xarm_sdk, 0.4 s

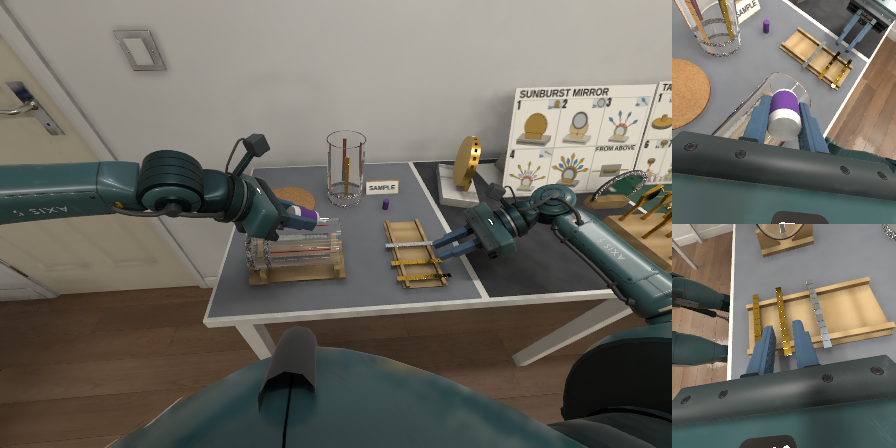R 402 -288 53, 6 82 -57, 100 -7 1, 22. L 431 3 161, 31 -69 -65, -91 -41 0, 31. Base. Head -8 45. Camera 110 -11 463, 70 -10 -71, -14 -99 0
right.set_servo_cartesian([402.5, -288.2, 53.4, 178.9, -54.9, 86.8])
right.set_gripper_position(169)
left.set_servo_cartesian([431.4, 2.6, 161.4, 179.9, -49.4, -65.7])
left.set_gripper_position(239)
base.move(0.0, 0.0, 0.0)
head.move(-8.1, 45.2)

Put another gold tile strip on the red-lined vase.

right.set_servo_cartesian([400.5, -287.0, 29.6, 178.9, -54.9, 87.2])
right.set_gripper_position(117)
left.set_servo_cartesian([432.2, 13.9, 153.1, 179.9, -49.4, -65.7])
left.set_gripper_position(198)
head.move(-8.0, 45.1)
